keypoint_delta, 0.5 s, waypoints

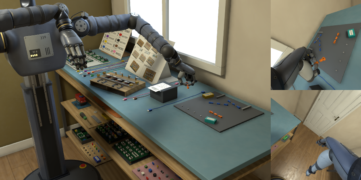R -253 376 1187, 0 100 0, 53 0 -85, 96, tips 15 -12 123, 21 106 124, 4 106 125, -13 107 122, -28 104 102. L 250 636 1492, 0 100 1, -100 0 3, 0, tips 18 -37 106, 19 -56 107, 6 -45 65, -10 -41 58, -21 -41 52. Base. Camera 1544, -2 40 92, 100 5 0

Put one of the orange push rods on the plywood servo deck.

R500500500t500500500 L467474510501501510493501488t501496499i500503498m500500500r501500501l501501501 B500500501
